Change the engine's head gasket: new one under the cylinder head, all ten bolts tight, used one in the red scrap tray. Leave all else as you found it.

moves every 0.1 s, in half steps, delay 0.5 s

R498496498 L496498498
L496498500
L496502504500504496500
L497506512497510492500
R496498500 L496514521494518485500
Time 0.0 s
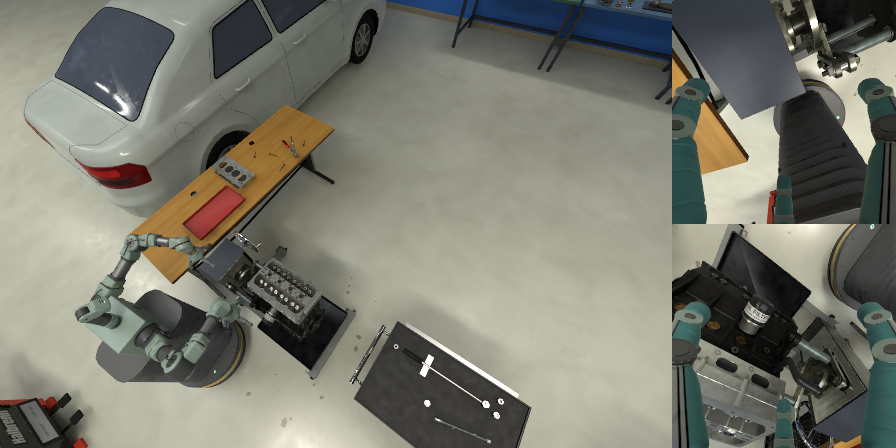C559 R330885335500600500413500549142t500418647i571541647m429541647e309805270 L264878417500600500587500450142t500582647i571459647m429459647e194822423

L495520529492524479500e461526534
L494528535489528471500e446536544
L492532541488534463500e435546551
L490534543489536457500e421560556
L487532546493538448500e405562556
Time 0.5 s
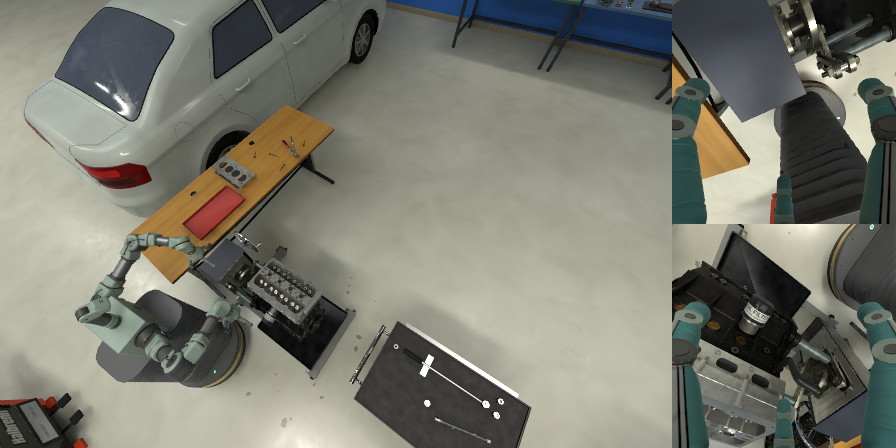C559 R330884335500600500413500550142t500418647i571541647m429541647e309805270 L265879419503600499584496446142t500582647i571459647m429459647e192824425

L480530544496536444500e399570553
L477524545500534438500e384572546
L471518545503530435500e381578539
L463508546507524433500e376578529
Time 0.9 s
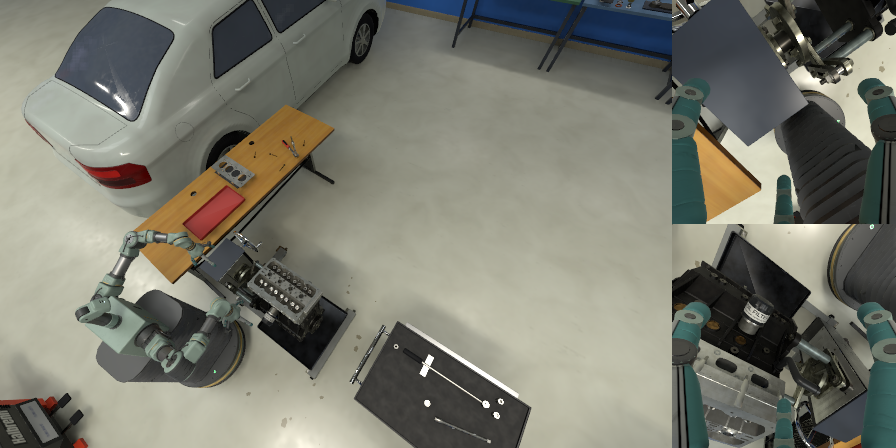C559 R329885335500600500413500549142t500418647i571541647m429541647e309805270 L264885425522597490570477432142t500582647i571459647m429459647e181831434

L454500545511518432500e375578519
L448494544515512436500e372568507
L442488542520506440500e379564499
L440484540522500443500e386556490
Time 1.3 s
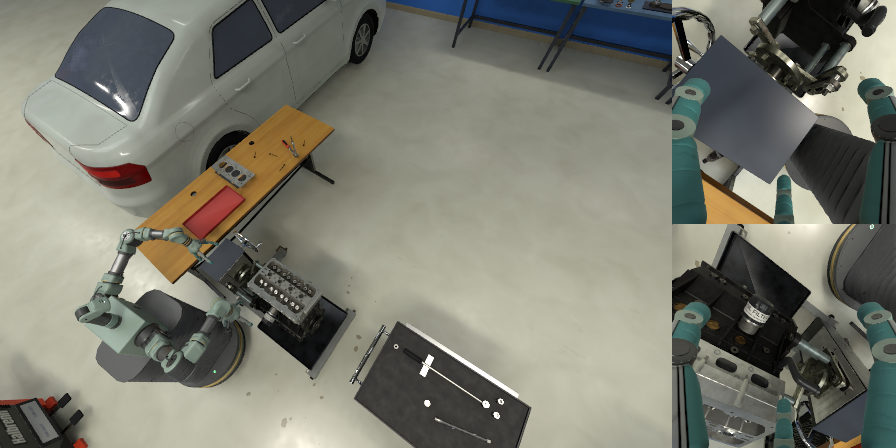C559 R329885335500600500413500549142t500418647i571541647m429541647e309805270 L262889433551584481542456421142t500582647i571459647m429459647e161842442

L437478537523496449500e398548485
L439478533521494456500e405542480
L444478526518494464500e423534480
L454482521517494472500
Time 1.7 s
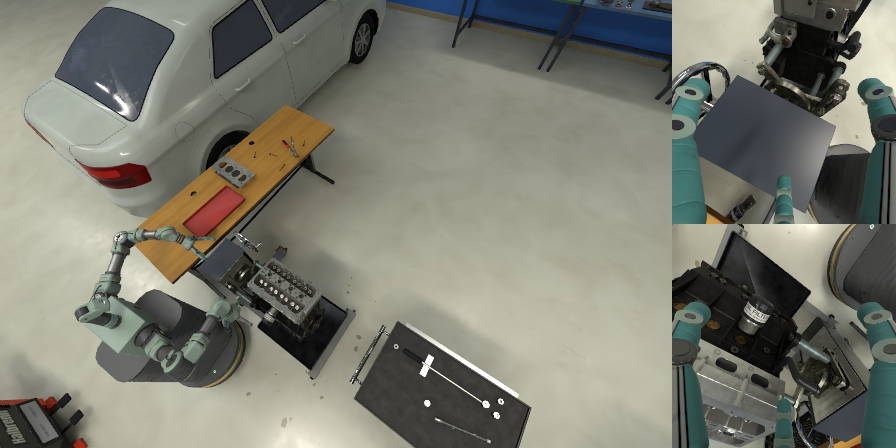C559 R329885335500600500413500549142t500418647i571541647m429541647e309805270 L256889440575564480519451415142t500582647i571459647m429459647e144852444

L463486514514494480500
L475490509509494487500
hold
hold
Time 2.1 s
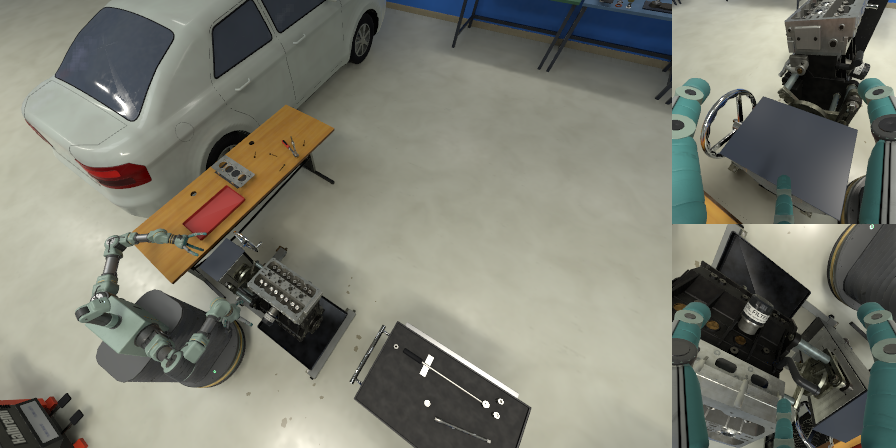C559 R329885335500600500413500549142t500418647i571541647m429541647e309805270 L246885447591541489507459409142t500582647i571459647m429459647e125860442

hold
hold
hold
L498496498
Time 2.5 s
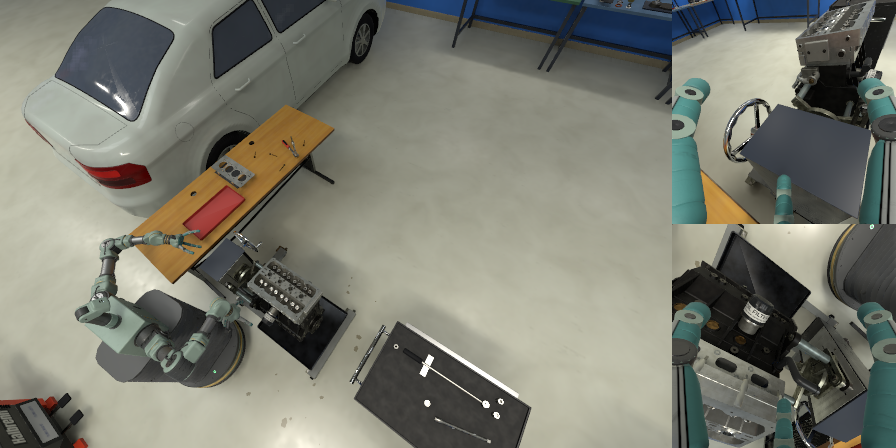C559 R329885335500600500413500549142t500418647i571541647m429541647e309805270 L240883450595531495506466406142t500582647i571459647m429459647e116863439

L498494496
hold
L498496496
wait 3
L490494501504498496500
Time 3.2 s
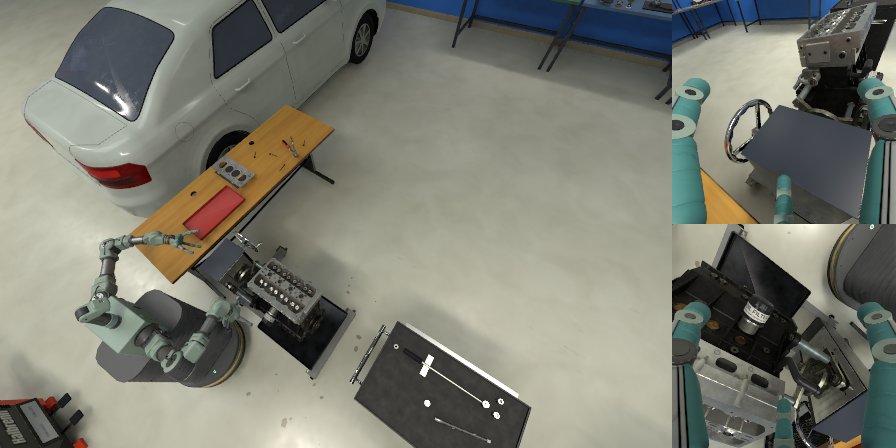C559 R329885335500600500413500549142t500418647i571541647m429541647e309805270 L240883450595530495507466406142t500582647i571459647m429459647e115864439

L475490507509496489500e477504490
L451484515516490480500e447510477
L428476524523484471500e426512466
L409470530531476467500
L395466531535470466500
L388464530537466470500e407512439
L390464526536466476500
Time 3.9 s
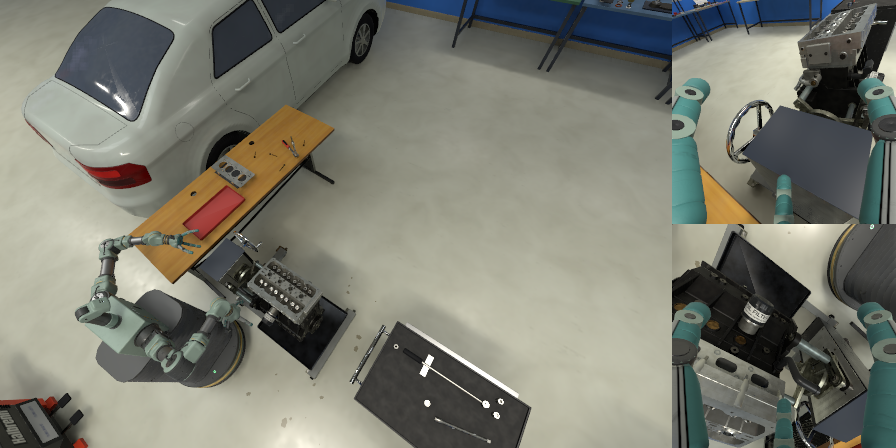C559 R329885335500600500413500549142t500418647i571541647m429541647e309805270 L238882451596527498507468405142t500582647i571459647m429459647e111864437

L402468520532468483500
L423474514525474487500
L450482507515482492500
R500498498 L476490502
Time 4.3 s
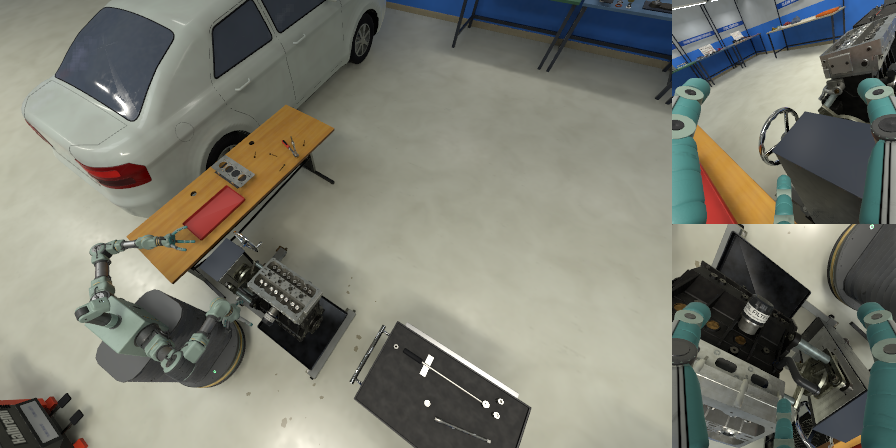C559 R329885335500600500413500549142t500418647i571541647m429541647e309805270 L225877456599510512514481403142t500582647i571459647m429459647e099865431

hold
hold
hold
hold
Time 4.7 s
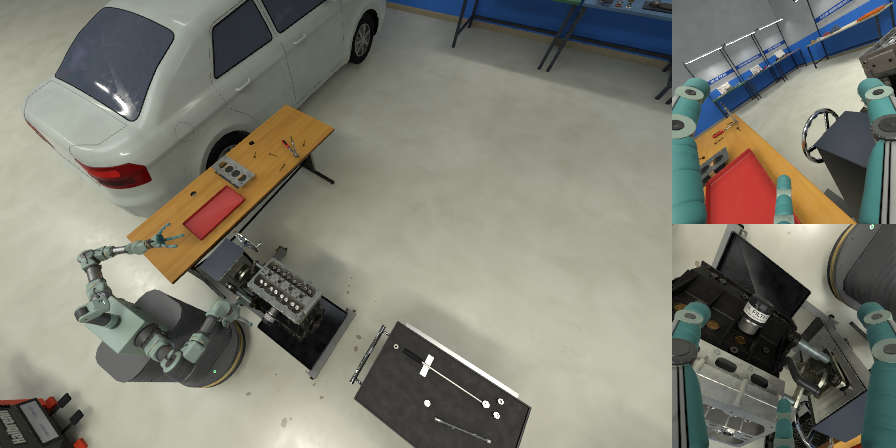C559 R329884335500600500413500549142t500418647i571541647m429541647e309805270 L206871461594493533532498405142t500582647i571459647m429459647e084865420

R496498498504498502500
R490502503509496505500e503508492
R485506508517492510500e504516481
R479508512524488516500e505522475 L500498498502500500500
R474508519532484519500e506532465
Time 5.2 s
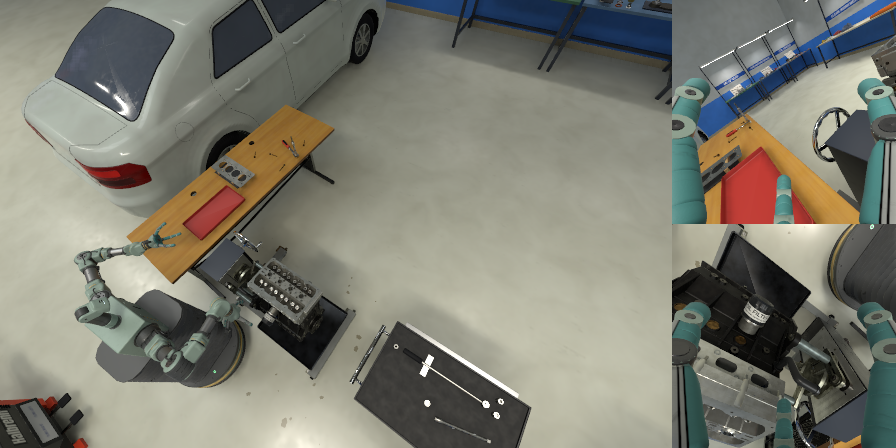C559 R329884335500600500413500549142t500418647i571541647m429541647e309805270 L204871461593492535535500406142t500582647i571459647m429459647e083864419

R469506527540480520500e510542459
R464504538548478521500e511552455
R461498548557476522500e513562452
R460490558565476521500e515574454
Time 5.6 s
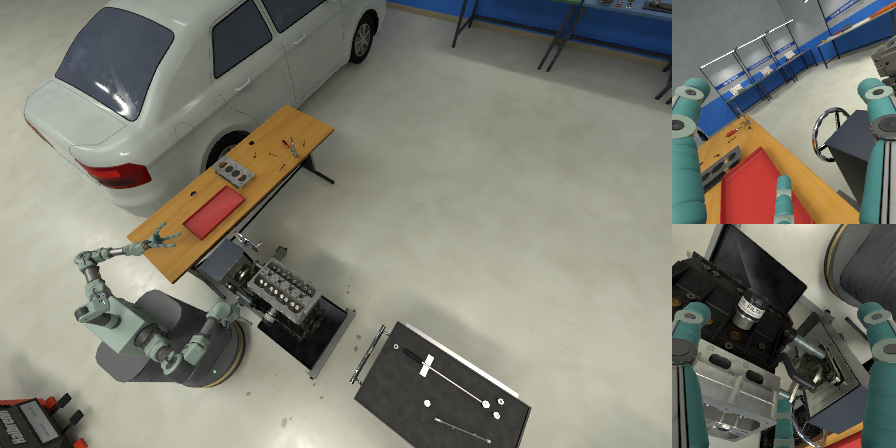C559 R327885337495600508411492546142t500418647i571541647m429541647e310807267 L204871461593492535535500406142t500582647i571459647m429459647e083864419

R459480569573478521500e518582458
R460470577580480518500e520592464 L498496498
R463458584584484513500e523600473
R467448588585488509500e524602483
